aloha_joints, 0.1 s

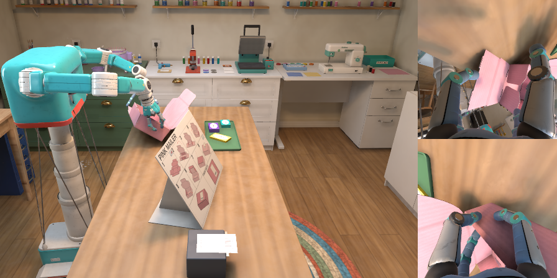R joints 86 41 -91 96 76 -65 -69, 482 -116 104, 28 5 -96, -81 55 -21, 31, tips 0 -22 123, 24 0 123, 0 22 123, -23 0 123. L joints 37 73 -51 109 -71 52 34, 380 257 84, 8 -64 -76, 99 11 0, 126, tips 0 86 116, 28 0 123, 0 -86 117, -85 0 117. Torso joints 503. Base. Camera 565 -1668 773, 10 90 -43, 99 -10 1
[0.644, 1.281, -0.894, 1.899, -1.245, 0.912, 0.585, 1.00, 0.000, 0.086, 0.116, 0.028, 0.000, 0.123, 0.000, -0.086, 0.117, -0.085, 0.000, 0.117, 1.506, 0.716, -1.586, 1.682, 1.334, -1.126, -1.211, 0.25, 0.000, -0.022, 0.123, 0.024, 0.000, 0.123, 0.000, 0.022, 0.123, -0.023, 0.000, 0.123, 0.503, 0.000, 0.000, 0.000]

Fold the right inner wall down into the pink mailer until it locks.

[0.643, 1.281, -0.894, 1.898, -1.245, 0.912, 0.584, 1.00, 0.000, 0.087, 0.115, 0.028, 0.000, 0.123, 0.000, -0.086, 0.118, -0.085, 0.000, 0.117, 1.465, 0.764, -1.625, 1.786, 1.077, -1.043, -1.047, 0.23, 0.000, -0.023, 0.123, 0.023, 0.000, 0.123, 0.000, 0.020, 0.122, -0.023, 0.000, 0.123, 0.503, 0.000, 0.000, 0.000]
